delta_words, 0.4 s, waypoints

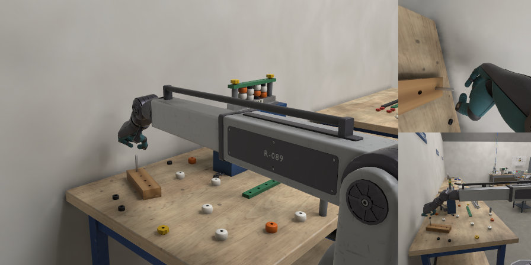R -213 409 1264, 24 82 52, -91 0 41, 4, tips 17 31 104, 18 65 105, 6 36 87, -9 32 78, -18 32 70. Base. Camera 526, 0 27 96, 100 0 0

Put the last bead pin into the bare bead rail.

R right 3 down 1 away 1 close 1t500500500i501500500m500500500r500500499l500500500 B500500500
